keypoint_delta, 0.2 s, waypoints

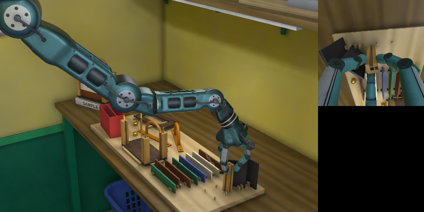R 221 702 1148, 0 100 0, -100 0 7, 22, tips 0 -19 152, 17 10 152, -18 10 152. Base. Camera 813, 0 39 92, 100 1 0

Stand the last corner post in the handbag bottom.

R499479501486500501515500499t500508496i490494495m510495495
